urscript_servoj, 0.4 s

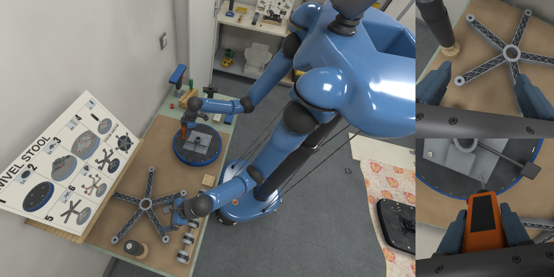R joints -30 19 93 0 -99 -1, 518 41 227, 19 10 -98, -52 86 -1, 46. L joints 47 4 110 22 -80 148, 468 513 261, 63 13 -76, 21 -98 0, 94. Torso joints 750. Base. Camera 310 678 1129, 7 -57 -82, -97 -22 7
servoj([-0.5313, 0.3290, 1.6181, -0.0060, -1.7305, -0.0151]) # right
rq_move(130) # right
servoj([0.8220, 0.0667, 1.9276, 0.3845, -1.4037, 2.5820]) # left
rq_move(0) # left
set_torso([0.750])
set_base([0.000, 0.000, 0.0000])

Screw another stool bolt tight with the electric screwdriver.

servoj([-0.5246, 0.3291, 1.6405, 0.0112, -1.7550, -0.0418]) # right
rq_move(156) # right
servoj([0.8247, 0.0650, 1.9327, 0.3868, -1.4068, 2.5810]) # left
set_base([0.000, 0.000, 0.0004])
